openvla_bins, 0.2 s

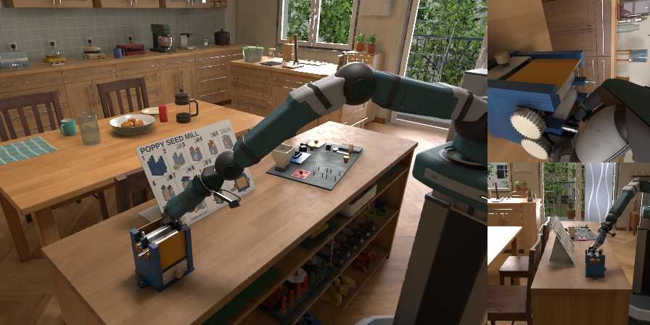R -200 157 943, -45 48 75, -70 33 -63, 15, tips 13 26 124, 15 66 125, 7 45 63. Base. Camera 1474, 1 -91 -42

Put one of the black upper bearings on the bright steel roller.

128 128 128 128 128 128 45 128 129 128 128 129 129 128 128 128 128 128 128
